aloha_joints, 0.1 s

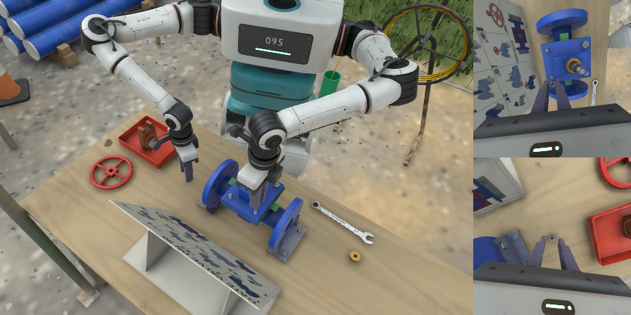R joints 100 47 -125 119 -98 62 122, 374 -210 45, 0 0 -100, -76 -65 0, 32. L joints 108 12 -107 73 -70 83 125, 523 46 215, 0 0 -100, -93 37 0, 16. Torso joints 353. Base. Camera 991 87 962, -61 -13 -78, -24 97 3
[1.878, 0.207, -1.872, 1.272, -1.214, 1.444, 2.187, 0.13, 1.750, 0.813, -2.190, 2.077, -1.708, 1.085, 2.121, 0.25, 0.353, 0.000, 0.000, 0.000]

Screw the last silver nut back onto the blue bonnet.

[1.861, 0.205, -1.880, 1.269, -1.225, 1.429, 2.186, 0.00, 1.727, 0.802, -2.194, 2.063, -1.727, 1.070, 2.129, 0.25, 0.353, 0.000, 0.000, 0.000]
